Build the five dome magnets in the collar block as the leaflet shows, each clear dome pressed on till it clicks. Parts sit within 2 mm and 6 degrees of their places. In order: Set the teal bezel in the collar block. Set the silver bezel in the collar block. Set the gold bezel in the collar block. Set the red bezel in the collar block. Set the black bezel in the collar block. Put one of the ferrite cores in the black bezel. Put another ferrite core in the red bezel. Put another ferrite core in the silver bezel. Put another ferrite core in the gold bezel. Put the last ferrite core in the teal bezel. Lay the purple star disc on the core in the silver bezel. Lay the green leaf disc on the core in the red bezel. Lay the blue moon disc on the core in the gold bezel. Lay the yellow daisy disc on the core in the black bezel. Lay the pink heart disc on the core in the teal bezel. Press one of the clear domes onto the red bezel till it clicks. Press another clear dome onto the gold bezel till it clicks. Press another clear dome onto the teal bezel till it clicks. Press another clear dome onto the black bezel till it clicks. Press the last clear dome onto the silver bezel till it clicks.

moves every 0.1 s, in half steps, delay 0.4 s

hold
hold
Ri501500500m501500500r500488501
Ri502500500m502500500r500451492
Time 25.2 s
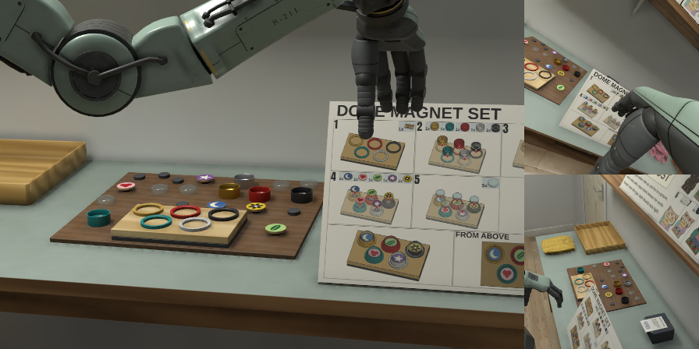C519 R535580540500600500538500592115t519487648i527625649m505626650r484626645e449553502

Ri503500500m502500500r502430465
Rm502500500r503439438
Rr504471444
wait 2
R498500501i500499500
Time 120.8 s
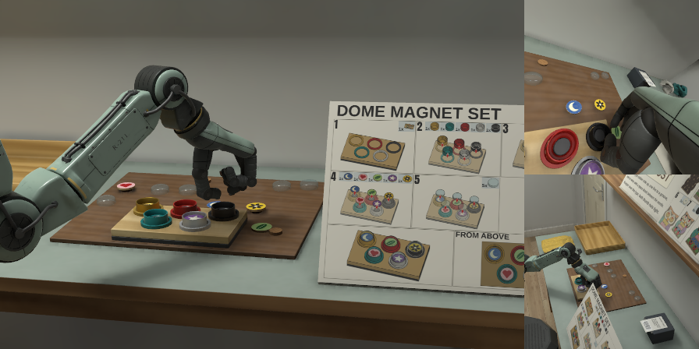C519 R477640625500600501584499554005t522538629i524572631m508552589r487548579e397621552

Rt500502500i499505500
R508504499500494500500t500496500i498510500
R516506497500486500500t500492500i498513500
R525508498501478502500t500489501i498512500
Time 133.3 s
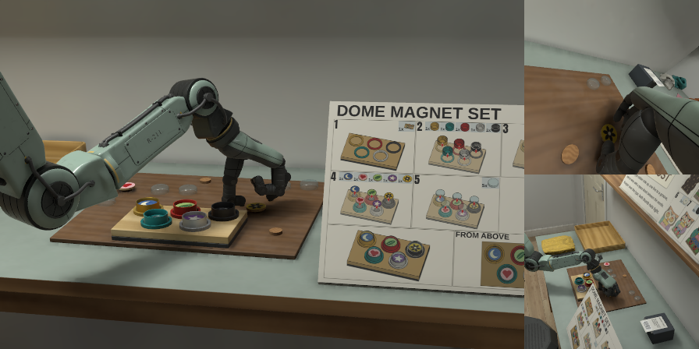C519 R491652645500600500591500541026t522525629i522588630m508553589r487548580e409615567

Ri500495500
Rt500502500i500495500
Rt500498500i500499500
Rt500501499i500498499m500500499r500501499
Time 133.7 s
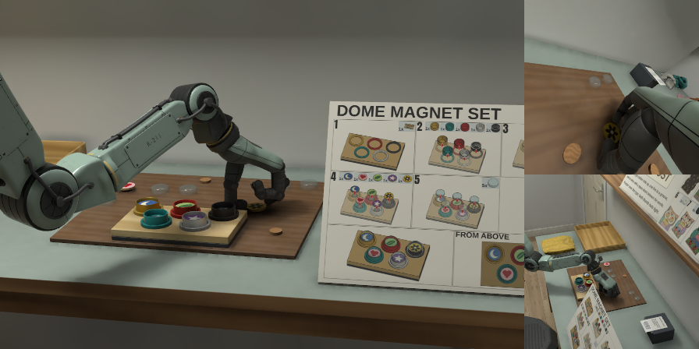C519 R491654645500600500591500541020t522529629i523583630m508553589r487548580e408615567

Rt501504498i501497498m500500496r500500496
R500498500i501496498
R497486499500502500500t500505498i501493498m500500496r500500496
R496470495500504500500m500500496r500500497
R485454480498512501500t499505498m500500496r500500497
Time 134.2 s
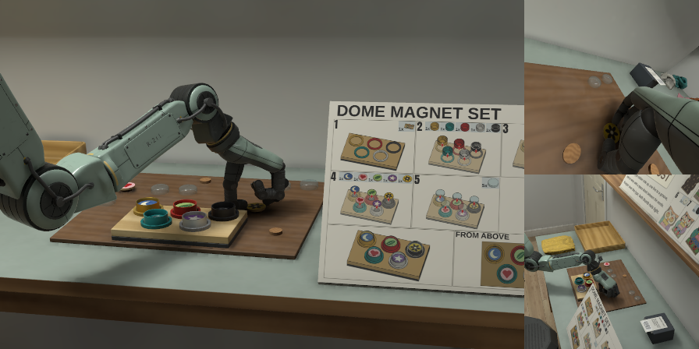C519 R491654645500600500591500541018t522529629i523580630m508553589r487549579e408615567

R472444464498522501500m500500496r500500497
R460454452500530500500
R455472445500534500500t500505498m500500496r500501497
R455490445498534501500
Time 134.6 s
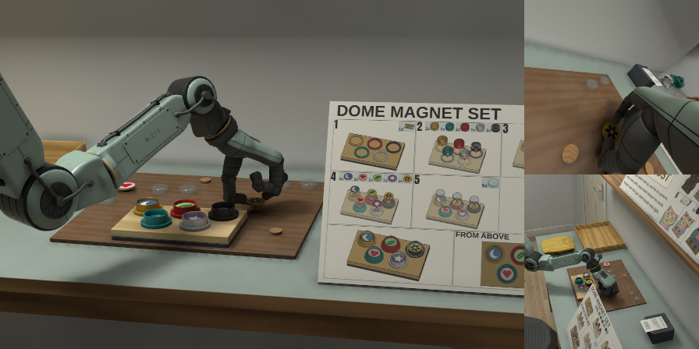C519 R490650644500600500592500538018t523530629i523581631m508553583r487548574e408615567

R460500452496532502500m500500497r500501497
R472508466498524501500m500501498r500501498
R485512480498512501500
R493508490r500502499
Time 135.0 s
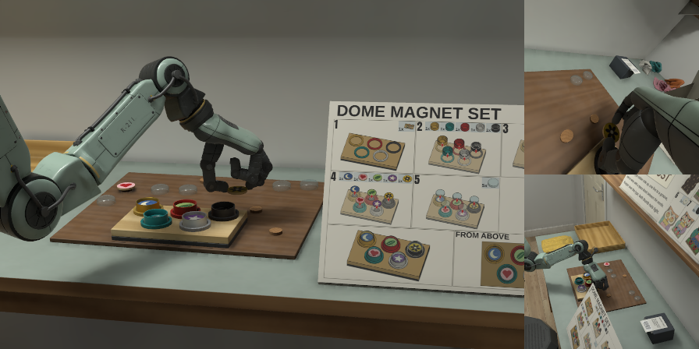C519 R481641634501600501599499516018t522530629i523581631m508553579r487549571e403618563

R499502498499502503500
R500500500
hold
hold
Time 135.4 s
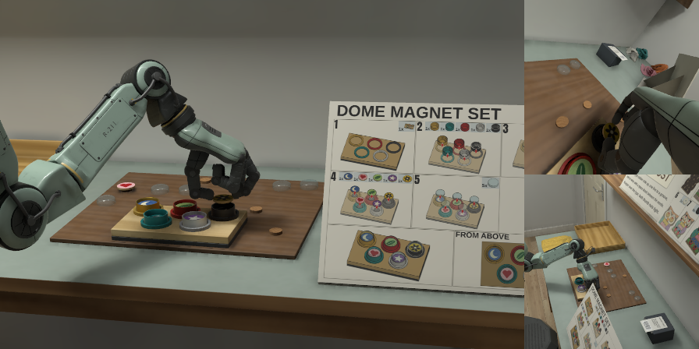C519 R476643627501600500600499502018t522530629i523581631m508554576r487550568e398620559

hold
R500504500
R500510500t500504498i501495498
R500512500t500501499i500498499
R500508500t500499500i500501500
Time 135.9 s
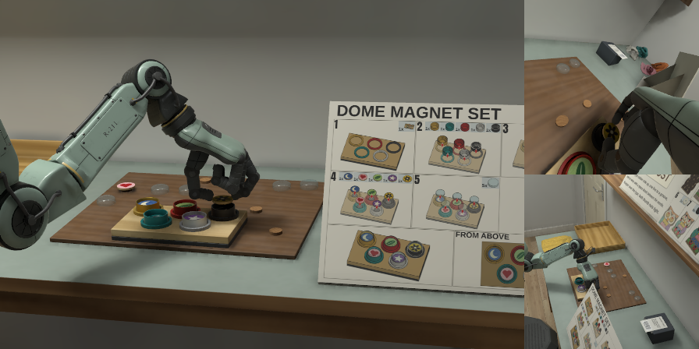C519 R476643627500600500600500501018t522530629i523581631m508554576r487552568e398620559

R500504500
Rt500498500i500501500
Rt500497500i500504500m500499504r500498504
Rt500499500m500500507r500499506
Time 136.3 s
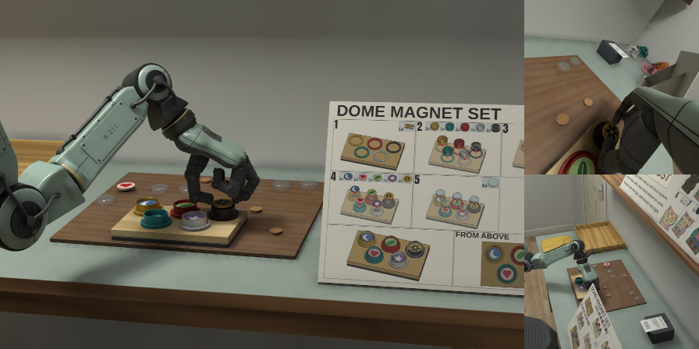C519 R476645627500600500600500501018t523530629i523581631m508554576r487552568e398620559

R498498501i500502500m500500507r500499506
R494490507500498500500t500498500i499503500m500500507r500499507
R485482515500492500500m500499506
R464482537500482500500m500499505r500499505
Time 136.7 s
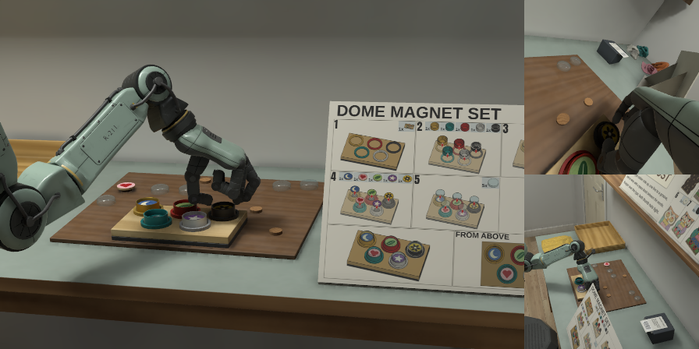C519 R476645627500600500600500501022t522528629i523583631m508553578r487550570e397620559

R444484558500474500500
R434488569500470500500m500500502
R429494574500468500500
R427500574500466500500
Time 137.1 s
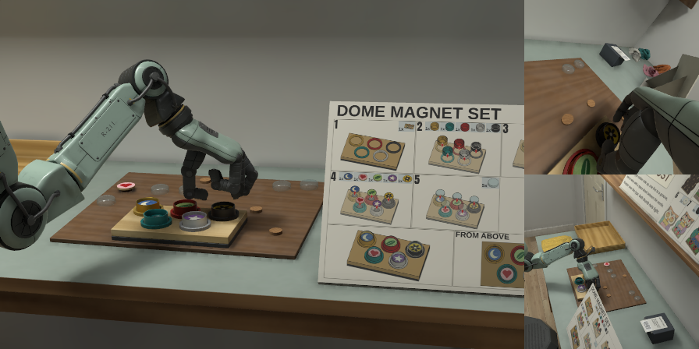C519 R473642629500600500600500506025t522526629i522587631m508553587r487549578e397620559

R430500575501466502500
R430502575501466502500
R430506576501466502500
R427512574503466501500
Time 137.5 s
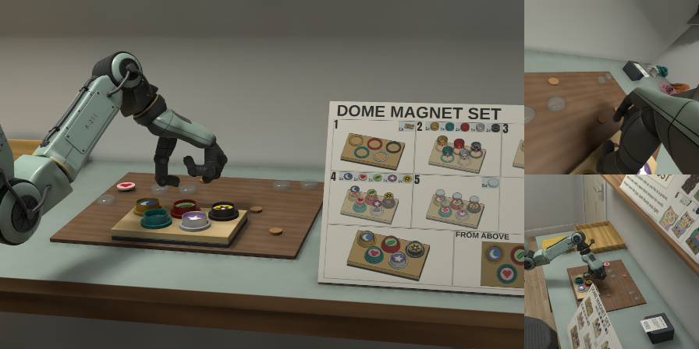C519 R458640645501600499596500529025t522525629i522587631m508552590r487549580e395619563

R429514574503468501500
R431518573501468502500
R434524569501468502500
R444530558503474501500
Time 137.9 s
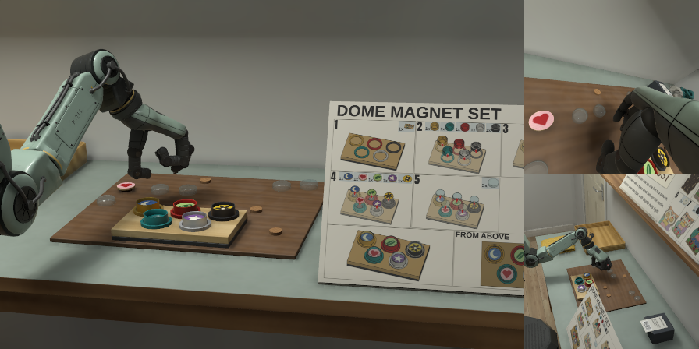C519 R445641660500600499587500550025t522525629i522587631m508552590r487549580e393618568

R460534543503480501500
R478530525503488501500
R491522510503496501500
R499514503
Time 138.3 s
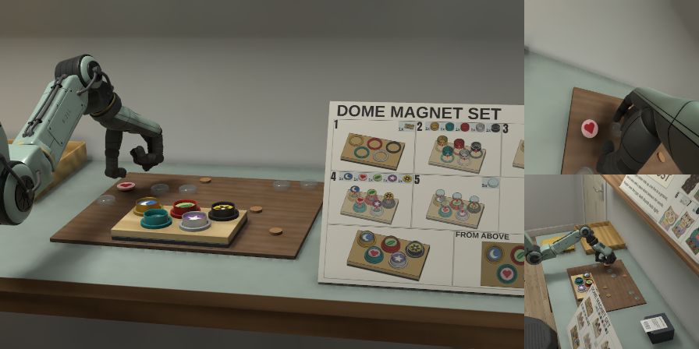C519 R427646677501600499570500571025t522525629i522587631m508552590r487549580e390616574

hold
hold
hold
R500504500
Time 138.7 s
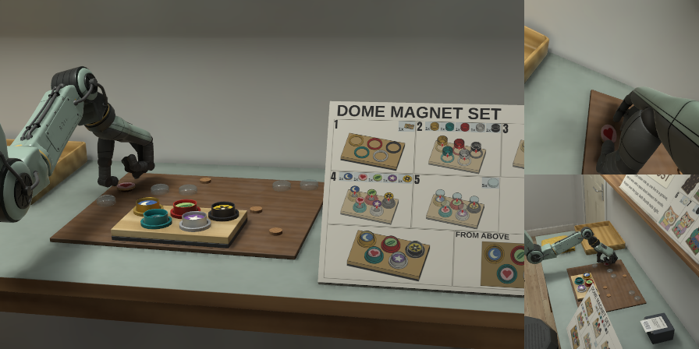C519 R423652682500600499564500577025t522525629i522587631m508552590r487549580e389616575

R500510500t500502500i500498500
R502510499t500506500i501494500
R502508499t500505500
Ri501494500
Rt500502500i501495500
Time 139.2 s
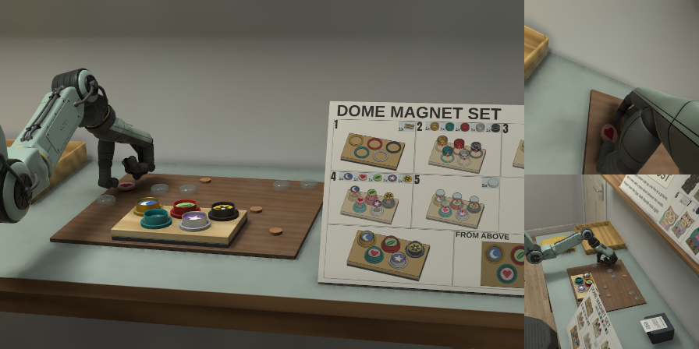C519 R423653682500600500565500576025t522525629i522587631m508552590r487549580e389616575

Rt500498499i500499499
Rt500501498i500498498m500500498r500500498
Rt500503498i500496498m500499496r500500496
Ri501495498
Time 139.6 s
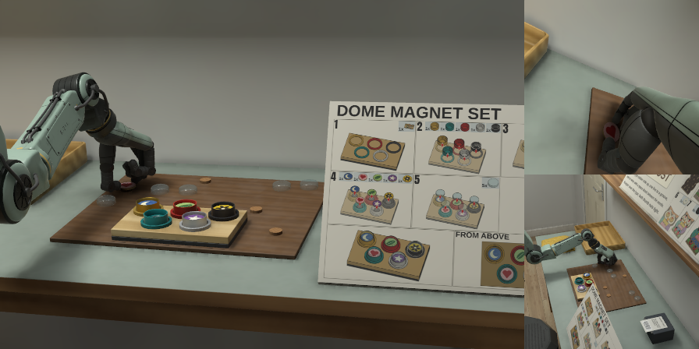C519 R423654682500600500565500576018t522530629i523582631m508552590r487549580e389616574

R500498500t500505499i501493498m500500496r500500496
R499488498m500500496r500500497
R502476495m500500496r500500497
R508462477500504500500m500500496r500500497
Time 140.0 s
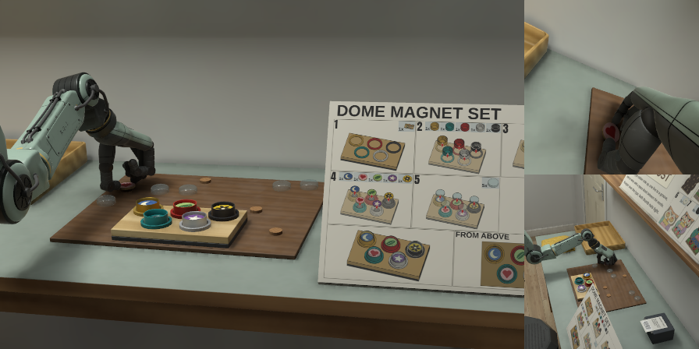C519 R423654682500600500565500576018t522529628i523580630m508552588r487549578e389616574

R517452454500510500500
R524456433500514500500m500500496r500501497
R529466420498516501500
R532476412498516501500m500501497r500501497
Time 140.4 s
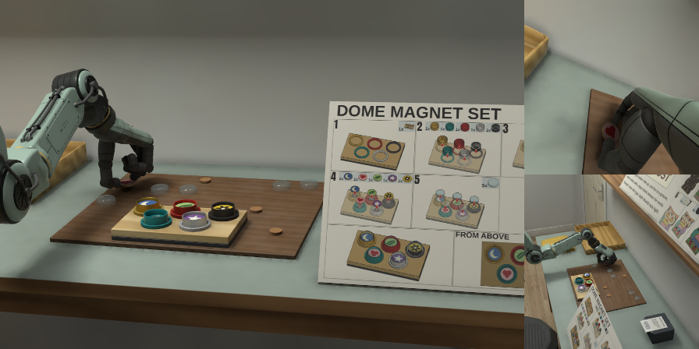C519 R423652682500600500565500576017t522530629i523580630m508552583r487549574e389616574

R534484412498516501500
R533490410498518501500m500501498r499501498
R533492410497518499500
R533496410497518499500
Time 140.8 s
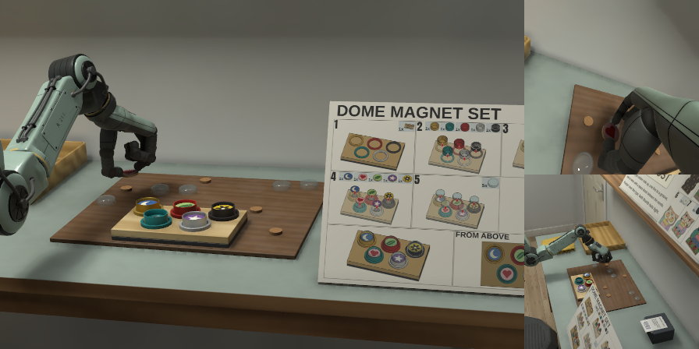C519 R428642668500600501572499570017t522530629i523580630m508552578r487550570e389619567

R533500410498518501500
R533504410498518501500
R531506415497518499500
R526510428497516499500
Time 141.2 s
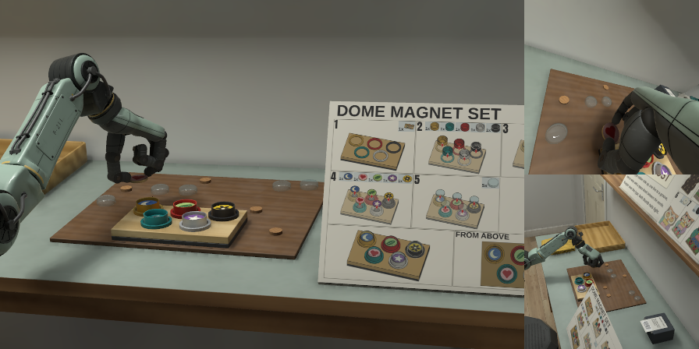C519 R436639648500600501580499560018t522530630i523580630m508553576r486551568e388622555

R521512443497512499500
R515514463
R507514482499504498500
hold
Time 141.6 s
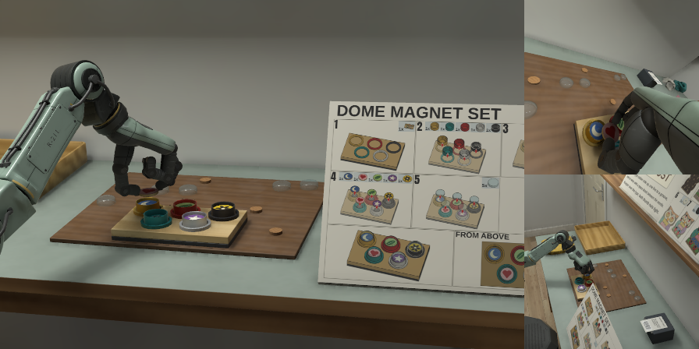C519 R443640629500600501587500549018t522530630i523580630m508553576r486551568e384623543

R499502498
R500500500
hold
hold
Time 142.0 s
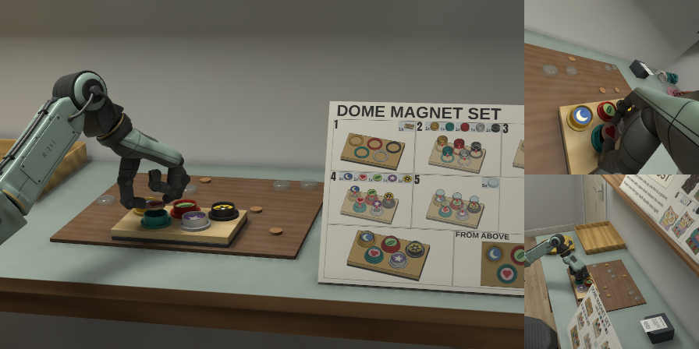C519 R446642620500600500590500543018t522530630i523580630m508553576r486551568e381623537

R500504500500498500500
R500510500t500504498i501495499m500501500r500501500
R500512500500498500500t500501499i500498499m500501500r500501500
R500508500t500499500i500501500m500499500r500499500
R500504500m500499500r500499500
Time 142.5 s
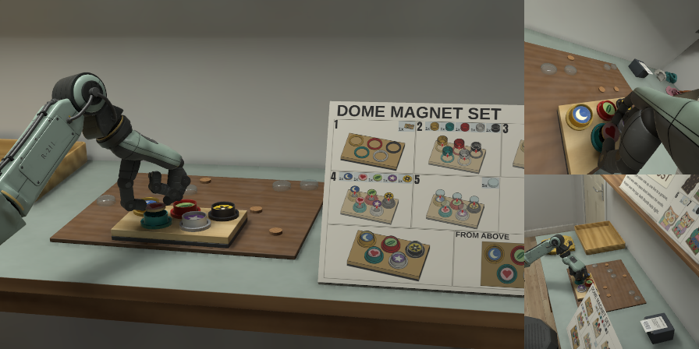C519 R446643620500600500590500543018t522530630i523580630m508553576r486551568e381623537

R500502500t500498500i500501500
Rt500497500i499504500m500500504r500499503
Rt500499500m500500507r500499506
R501498502i500502500m500498509r501497508
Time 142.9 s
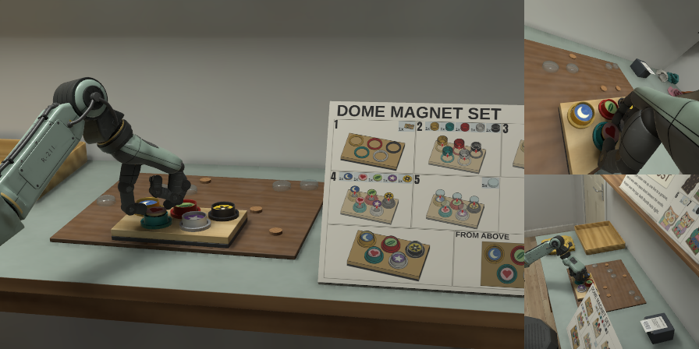C519 R446645620500600500590500544018t522530629i523580631m508554576r486552568e380623536

R502490510500498500500t500498500i500504500m500499508r501499507
R504484524500494500500m500500506r500499506
R509484553500486500500t500498499m500501504
R515486581501480502500r500500502
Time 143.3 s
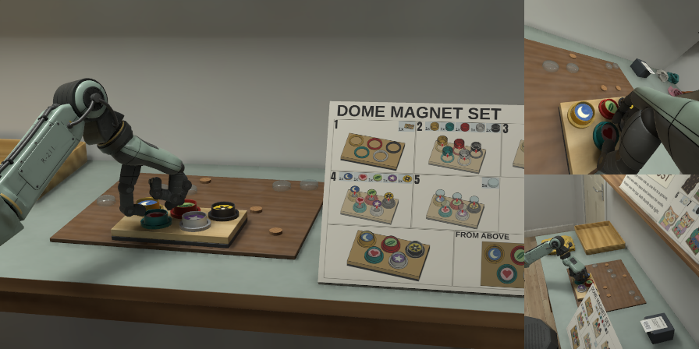C519 R446645620500600500590500544021t522527629i523583631m508553578r486550569e380623536

R518492599501476502500
R519498605500474500500m500500501
R519502605500472500500r500500501
R519506605502474499500
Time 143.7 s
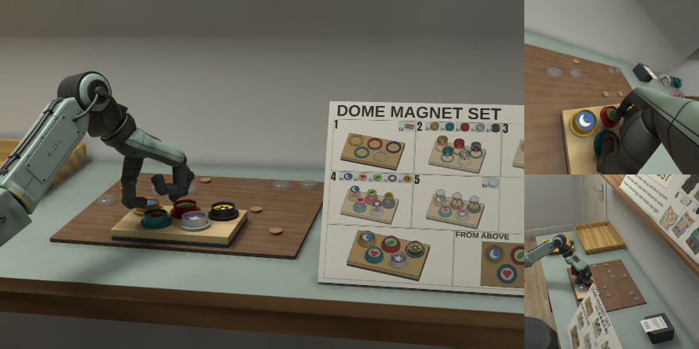C519 R447642626500600500587499549025t522525629i522588631m508552588r486548579e383623541

R518512603502474499500
R518520599502474499500
R516528582504478500500
R511530563504484500500
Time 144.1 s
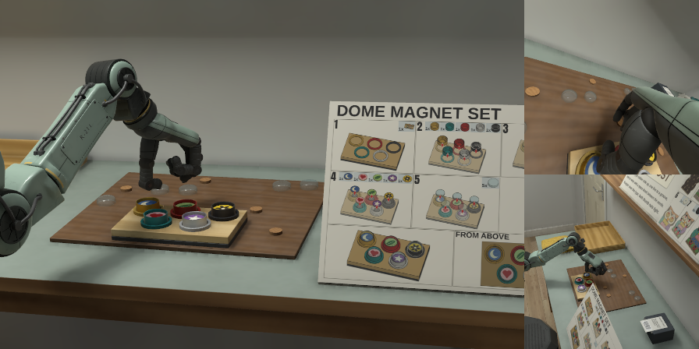C519 R451642649500600499576501565025t522525628i522588631m508552589r487548579e393620559

R507528536504492498500
R503522516504496498500
R499514503
hold
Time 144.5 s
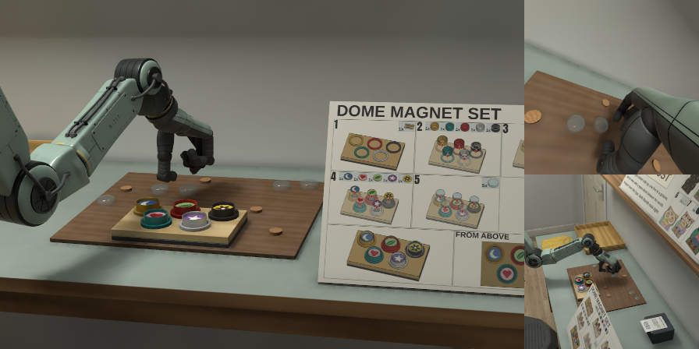C519 R455646670499600499562501578025t522525628i522588631m508552590r487548580e401615573

hold
hold
R502510499
R503516501t500502500i500498499
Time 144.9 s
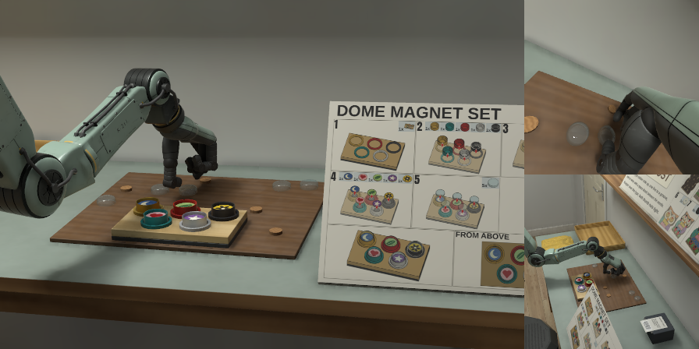C519 R456651675500600500558500581025t522525628i522588631m508552590r487548580e402614575

R500516500t500505500i500495499
R500510500i500495500
R500506500i500495500
Rt500500501i500496500
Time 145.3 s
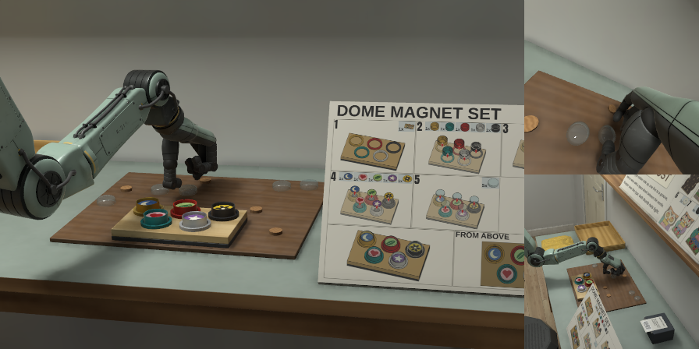C519 R456652675500600500559500581025t522525628i522588631m508552590r487548580e402614575

Rt500497500i500495500
Ri500498500
Rt500502499i500498499m500500499r500500499
Rt501507498i501496498m500500497r500500497
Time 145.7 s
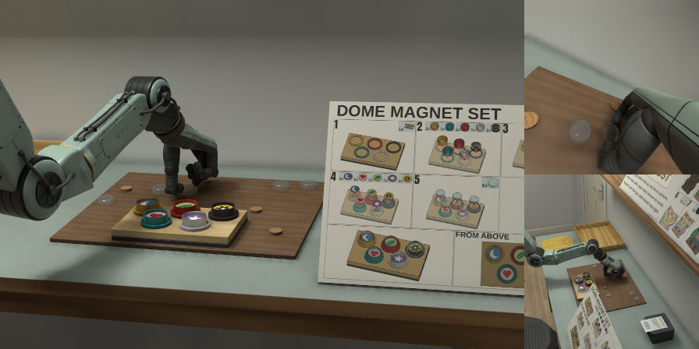C519 R456654675500600500559500581018t522530628i523583630m508552590r487548580e402614574

Rt501509498i501494498m500499496r500500496
R500494500i501493497m500500496
R500484500i501491497m500500496r500500496
R501468487m500500496
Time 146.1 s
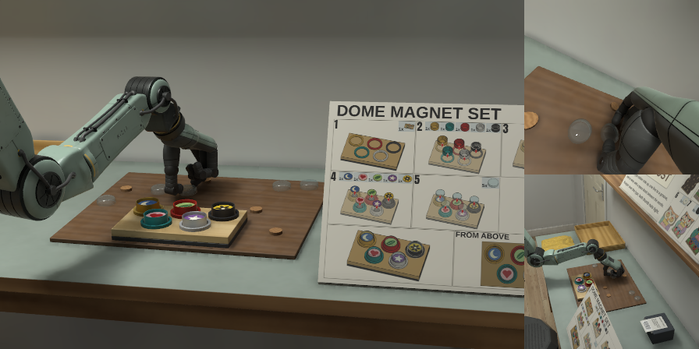C519 R456654675500600500559500581019t522528628i523579630m508552589r487548580e402614574

R501450467m500500496r500500497
R502448445t500507497m500500496r500501497
R505456426498500501500
R505470411m500500496r500501497
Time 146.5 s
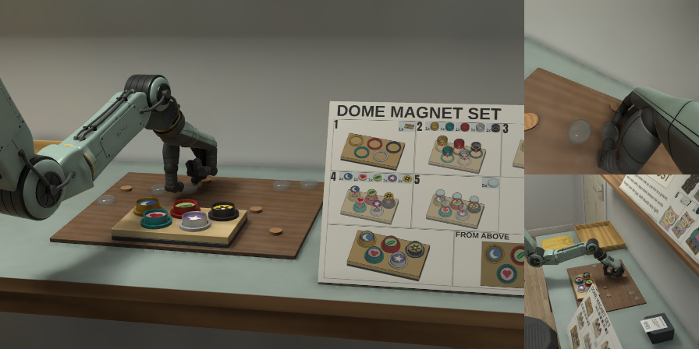C519 R456653675500600500559500581017t523530629i523580631m508552585r487548576e402614574

R506480406
R506490406m500501498r500501497
R506496406
R503504416m500502499r500501498
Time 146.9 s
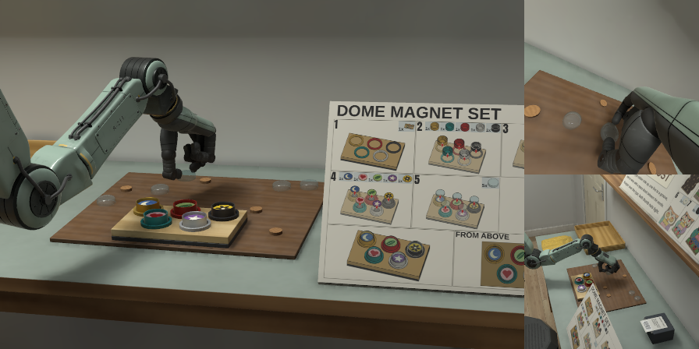C519 R457642664500600501559499581017t523530629i523580631m508552580r487549571e401616568

R503510431
R503512451
R502512473
R501510487
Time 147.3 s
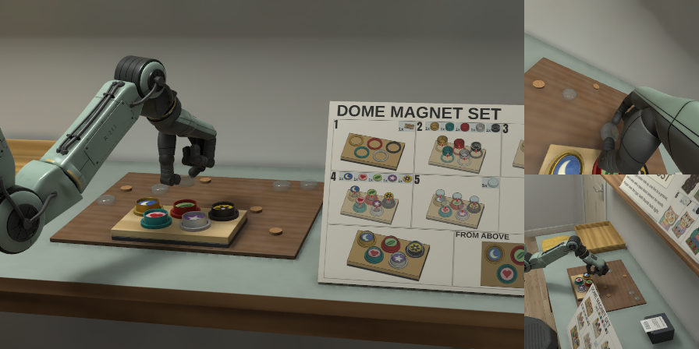C519 R458639646500600501559499581017t523530629i523580631m508553577r487550569e396621556

hold
hold
hold
R500506500
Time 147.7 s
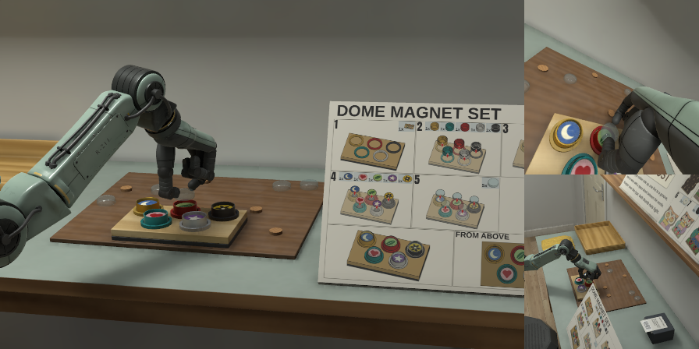C519 R458641632500600500559500581018t523530629i523580631m508554576r487551567e392622549

R502512499
R502512499
R500512500
R500514500
R500518500
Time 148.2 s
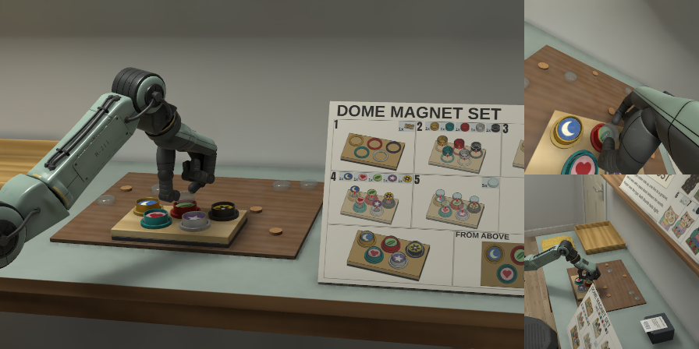C519 R459642631500600500559500581018t523530629i523580631m508554576r487551567e392622548

R499524498
R500528500t499506498r500501500
R498526501t500507498i501492498
R500522500
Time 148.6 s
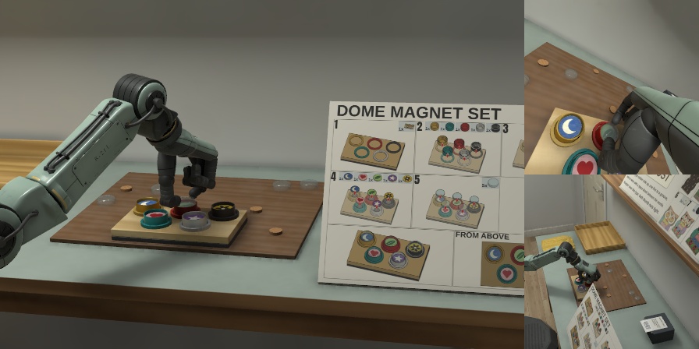C519 R459645631500600500559500581018t523530629i523580631m508554576r487551567e391622547

R501514502
R501504502
R501496502
R501492502
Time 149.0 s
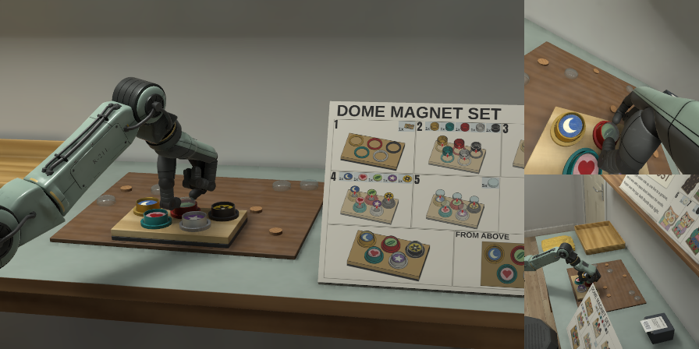C519 R459646631501600501559499581018t523530628i523581630m508554576r487551567e390622547

hold
R500496500
hold
R500498500
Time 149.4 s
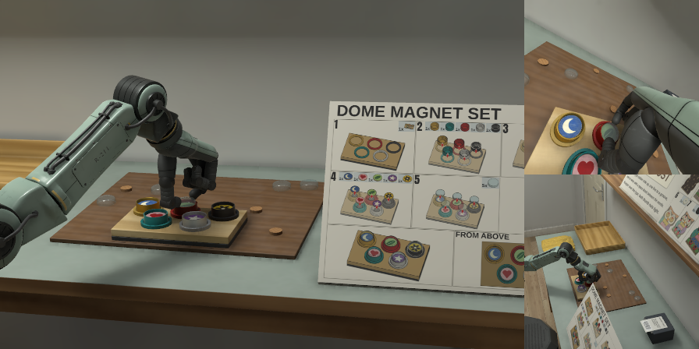C519 R459645631500600500559500581018t523530629i523580631m508554576r487552567e391623547

hold
hold
R500502500500494500500t500505498i501494498
R500504500500490500500t500502499i500498499
Rt500499500i500501500
